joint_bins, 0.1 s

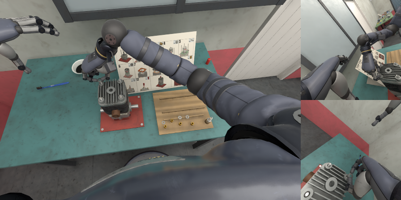R joints 48 8 -51 93 58 -81 -20, 482 89 257, 0 -1 -100, 14 99 -1, 5, tips 18 32 107, 18 59 108, 7 45 62, -10 43 56, -22 41 51. L joints 43 66 -30 114 105 -54 -26, 500 202 423, 21 -37 -91, -45 79 -42, 96, tips 15 23 117, 21 -116 117, 4 -117 119, -12 -118 115, -28 -114 94. Torso joints 769. Base. Head -16 63. Camera 111 -16 732, 43 -12 -89, -27 -96 0

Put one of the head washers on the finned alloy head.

128 128 128 128 128 128 128 0 128 128 128 128 128 128 128 128 128 128 128 128 128 128 128 128 128 128 128 128 128 128 255 128 128 128 128 128 128 128 128 128 128 128 128 128 128 128 128 128 128 128 128 128
